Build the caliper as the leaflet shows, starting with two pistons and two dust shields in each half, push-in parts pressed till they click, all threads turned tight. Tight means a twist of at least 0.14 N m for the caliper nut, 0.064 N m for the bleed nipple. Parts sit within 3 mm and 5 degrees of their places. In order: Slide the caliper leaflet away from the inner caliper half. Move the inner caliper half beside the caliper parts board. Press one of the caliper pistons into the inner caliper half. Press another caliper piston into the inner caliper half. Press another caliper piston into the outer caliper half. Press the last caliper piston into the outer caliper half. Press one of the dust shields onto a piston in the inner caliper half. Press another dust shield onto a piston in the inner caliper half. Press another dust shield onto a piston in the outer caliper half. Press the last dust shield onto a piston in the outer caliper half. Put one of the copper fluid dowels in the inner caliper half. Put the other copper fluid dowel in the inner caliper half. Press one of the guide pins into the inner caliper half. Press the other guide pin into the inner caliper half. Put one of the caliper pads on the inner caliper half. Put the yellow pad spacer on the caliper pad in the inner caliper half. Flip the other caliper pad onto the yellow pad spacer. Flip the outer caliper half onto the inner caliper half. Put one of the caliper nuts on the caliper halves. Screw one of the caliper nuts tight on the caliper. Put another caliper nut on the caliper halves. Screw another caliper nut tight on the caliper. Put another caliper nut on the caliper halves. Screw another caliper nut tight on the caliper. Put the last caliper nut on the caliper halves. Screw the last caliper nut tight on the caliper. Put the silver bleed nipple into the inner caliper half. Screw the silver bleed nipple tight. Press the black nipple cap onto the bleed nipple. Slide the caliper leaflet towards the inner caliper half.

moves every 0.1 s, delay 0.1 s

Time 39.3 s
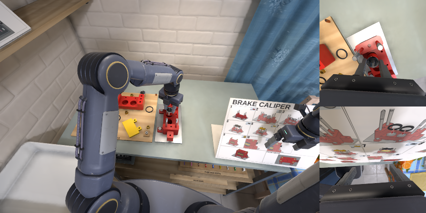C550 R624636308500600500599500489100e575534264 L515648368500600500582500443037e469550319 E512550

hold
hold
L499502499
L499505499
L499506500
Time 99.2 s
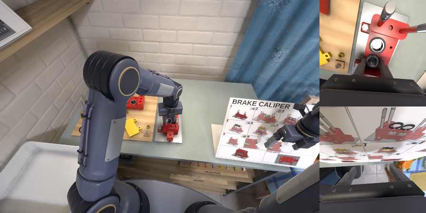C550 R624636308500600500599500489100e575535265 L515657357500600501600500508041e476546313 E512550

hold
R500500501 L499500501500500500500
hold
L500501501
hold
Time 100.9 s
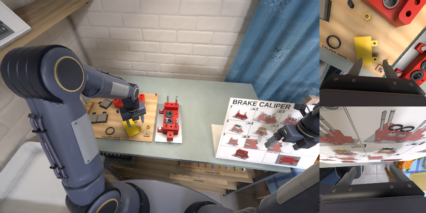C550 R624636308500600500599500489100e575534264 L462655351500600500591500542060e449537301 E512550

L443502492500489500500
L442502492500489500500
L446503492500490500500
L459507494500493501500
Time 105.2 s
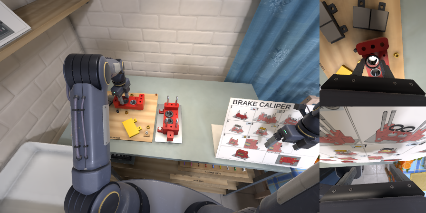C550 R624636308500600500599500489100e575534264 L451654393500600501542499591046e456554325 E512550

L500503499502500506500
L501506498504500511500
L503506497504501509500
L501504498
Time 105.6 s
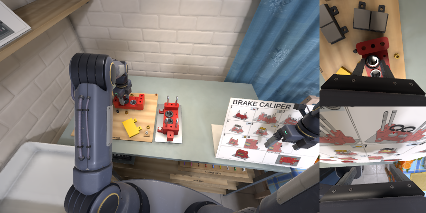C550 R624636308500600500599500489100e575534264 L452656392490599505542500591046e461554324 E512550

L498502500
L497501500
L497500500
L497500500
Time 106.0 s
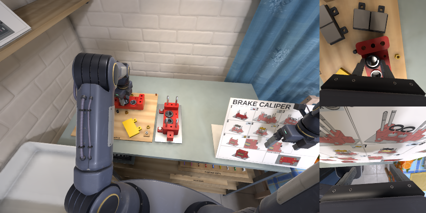C550 R624636308500600500599500489100e575534264 L451656393489599505542500591046e461554325 E512550

L498501500498500496500
L500502500497500493500
L500501500498500494500
hold
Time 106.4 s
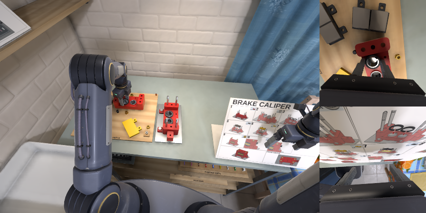C550 R624636308500600500599500489100e575534264 L451657393496600502542500591046e458555326 E512550

hold
L500501499500500499500
L500502499499500498500
L500503499499500497500
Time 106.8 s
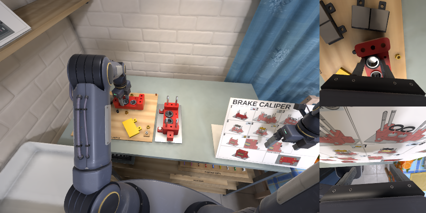C550 R624636308500600500599500489100e575534264 L451657393498600501543500591046e457555327 E512550

L500503499499500498510
L500503499500500499508
hold
hold
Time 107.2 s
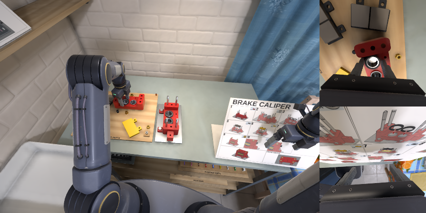C550 R624636308500600500599500489100e575534264 L451658393500600501543500590056e456556327 E512550

hold
L499495499
L500491499
L500491499
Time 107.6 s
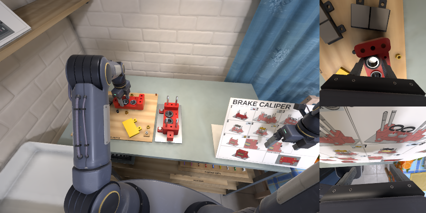C550 R624636308500600500599500489100e575534264 L451656393500600501543499590054e456555326 E512550

hold
hold
L499499499500500500487
hold
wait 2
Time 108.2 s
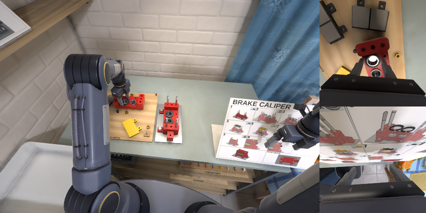C550 R624636308500600500599500489100e575534264 L451655393500600501543499590051e456555326 E512550

hold
hold
L500500499
L500505499
L500510499
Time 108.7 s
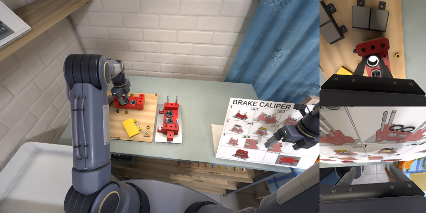C550 R624636308500600500599500489100e575534264 L451656393500600501543499590041e456555326 E512550

L500513499
L500516499
L500517499
hold
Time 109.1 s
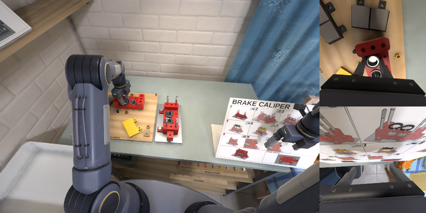C550 R624636308500600500599500489100e575535265 L451657394499600502543499590041e456556328 E512550

hold
L500518499
L500520499
hold
hold
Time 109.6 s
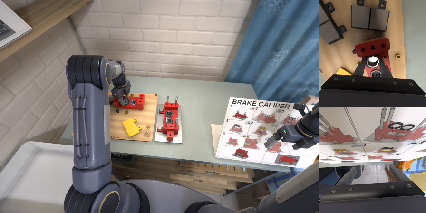C550 R624636308500600500599500489100e574535266 L451657394499600501543499590041e456556328 E512550

L500510499499499499500
L499497498499497499519
L496479496500495500500
L490464491501493500500
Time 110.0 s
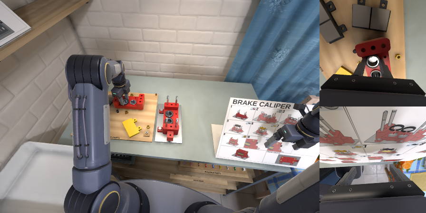C550 R624636308500600500599500489100e575534264 L450652392499600500538500592041e456554325 E512550

L478470480501489500500
L466490470500487500500
L458503466500485500500
L456505465500485500500
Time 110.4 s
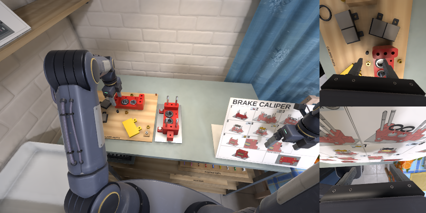C550 R624636308500600500599500489100e575534264 L436648381500600500520500598060e450547317 E512550

L457505465500485500500
L458505465500485500500
L457505465500485500500
L458505465500486500500
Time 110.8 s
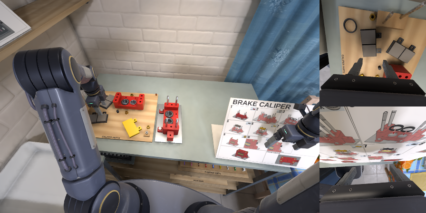C550 R624636308500600500599500489100e575534264 L420650369500600501502499600060e443543311 E512550

L457505465500486500500
L458506466500485500500
L463508469500487500500
L468511473500488500500
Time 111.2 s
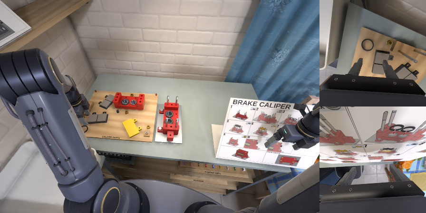C550 R624636308500600500599500489100e575534264 L403653356500600501482499598060e436542307 E512550

L481515483500492500500
L493517494
L500512499
hold
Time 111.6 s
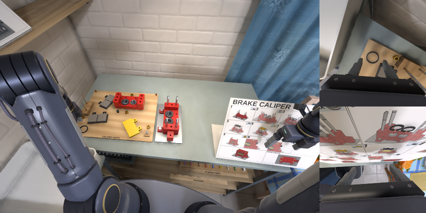C550 R624636308500600500599500489100e575534264 L398659352500600501475500597060e433544309 E512550

hold
hold
L501507499500499500500
L501514499
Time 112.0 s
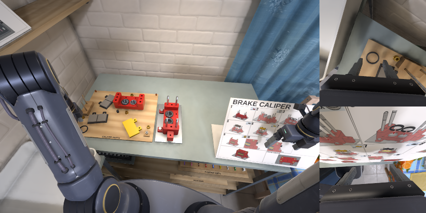C550 R624636308500600500599500489100e575534264 L398660352500600501474499597060e433545310 E512550

L500518499
L500515499
L500510499
hold
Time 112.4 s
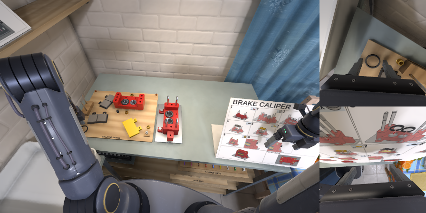C550 R624636308500600500599500489100e575534264 L398666352500600500474500597060e432548314 E512550

hold
L500499499500500500460
L500499499500500500460
L500499500500500500460
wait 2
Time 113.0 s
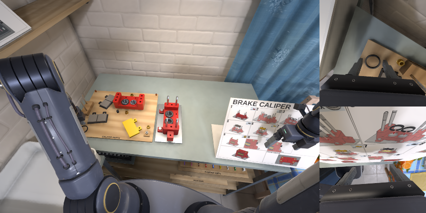C550 R624636308500600500599500489100e575534264 L398666352500600500474500597047e432548314 E512550

L500500499500500500460
L500500499500500500490
L500500499500500500490
L500500499500500500490
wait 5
L501489500500501500500
L505477502500502500500
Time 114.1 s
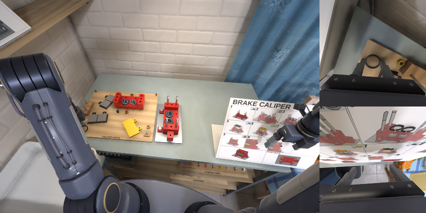C550 R624636308500600500599500489100e575534264 L398665352500600500474500597045e433547313 E512550

L516469509500504500500
L528469517500506500500
L539477524500506500500
L544487526500506500500
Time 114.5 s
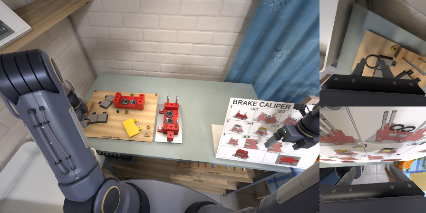C550 R624636308500600500599500489100e575534264 L408653358500600500481500598045e438542308 E512550

L547491529500507500500
L546492528500507500500
L546492528500506500500
L546492528500506500500
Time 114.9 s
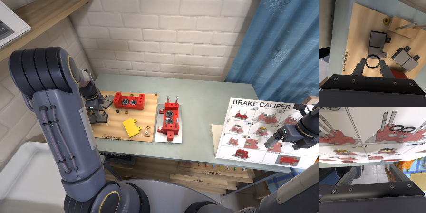C550 R624636308500600500599500489100e575534264 L430650371500600500491500600045e447543311 E512550

L546492529501507500500
L546492529501507500500
L545492528500506499500
L545493528500506499500
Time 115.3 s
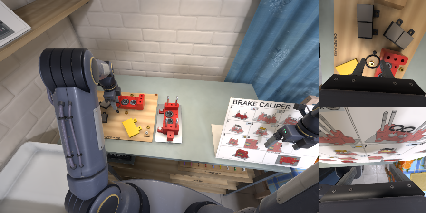C550 R624636308500600500599500489100e575534264 L447647381500600500500500600045e456546316 E512550

L544500527500506500500
L538508523500506500500
L525517516501505500500
L510520506
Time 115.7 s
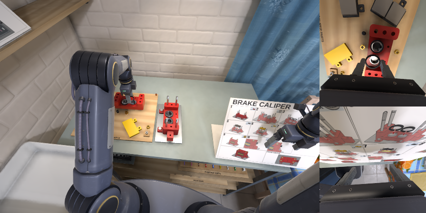C550 R624636308500600500599500489100e575534264 L463651391499600500508500600045e464552322 E512550

L501514500
L500505499500500499500
hold
hold
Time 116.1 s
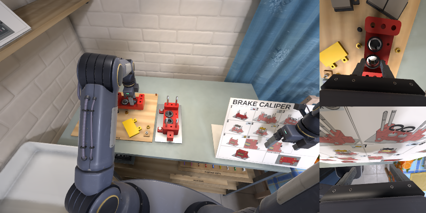C550 R624636308500600500599500489100e575534264 L464654391500600500508500600045e464554324 E512550

L500503499500500507500
L501506499501500512500
L503506500501501511500
L500503499
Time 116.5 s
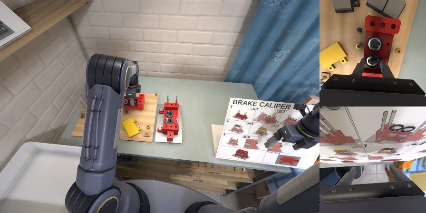C550 R624636308500600500599500489100e574534264 L464656391489599501509500600045e471555324 E512550

L498502499
L497501499
L497500500
L497500500500500499500
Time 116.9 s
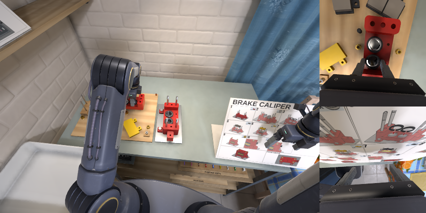C550 R624636308500600500599500489100e575534264 L463656391488599501509500600045e471556324 E512550

L498501499500500495500
L499501499500500492500
L499501499500500493500
hold
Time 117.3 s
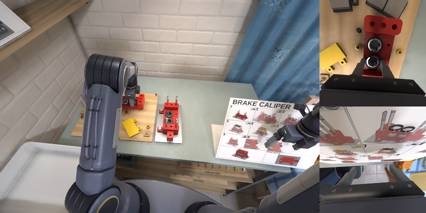C550 R624636308500600500599500489100e575534264 L463657391496600500509500600045e467555325 E512550

hold
hold
L500500500500500499500
L500502500500500498500
L500503499500500498500
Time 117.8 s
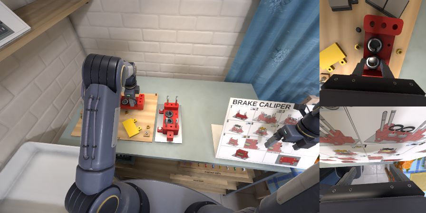C550 R624636308500600500599500489100e575534264 L463657391498600500509500600045e465555326 E512550

L500503499500500498510
L500503499500500498508
hold
hold
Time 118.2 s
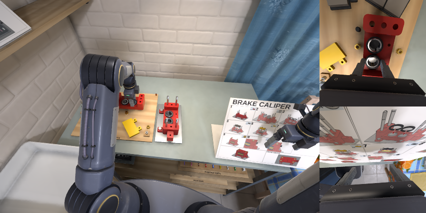C550 R624636308500600500599500489100e575534264 L463657391500600500509500600045e464555326 E512550

hold
hold
hold
L499495499
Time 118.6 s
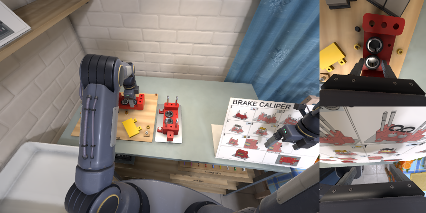C550 R624636308500600500599500489100e575534264 L463658391500600500509500600053e464556326 E512550

L499490499
hold
L500495499
hold
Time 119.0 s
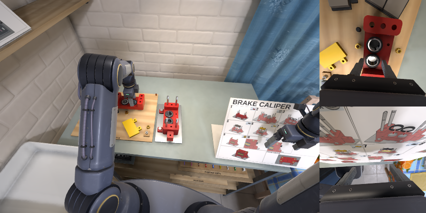C550 R624636308500600500599500489100e575534264 L463655391500600500509500600053e464554325 E512550

L500499499500500500487
L499500499
hold
hold
hold
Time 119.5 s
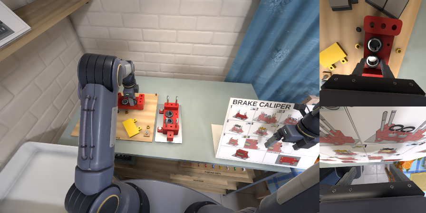C550 R624636308500600500599500489100e575534264 L463655391500600500509500600040e464554325 E512550

hold
L500502499
L500507499
L500512499
L499514499
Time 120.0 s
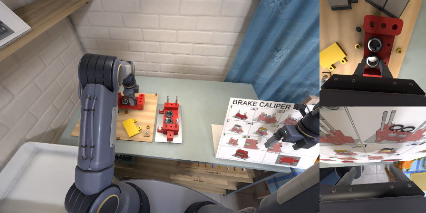C550 R624636308500600500599500489100e575534264 L463656391500600500509500600040e464555326 E512550

L499517499
hold
hold
L499518499
